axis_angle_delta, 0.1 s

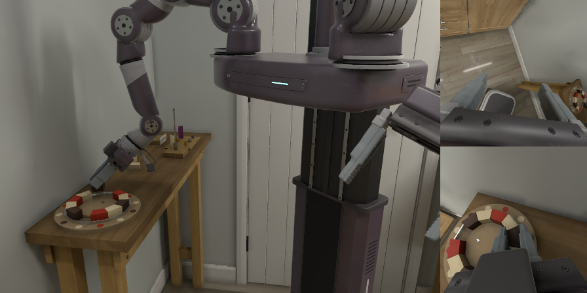R 381 -419 66, 72 -19 -67, -26 -97 0, 24. L 271 374 283, 55 -21 -81, 20 -91 37, 94. Base. Camera 637 569 463, -55 -78 -30, -82 57 -1

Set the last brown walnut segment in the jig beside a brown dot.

right position: 0.2 -0.1 -1.4; rotation: -0.70 -0.27 -0.66 0.2; gripper: 0.0
left position: 0.0 0.0 0.0
base: 0.0 0.0 0.0
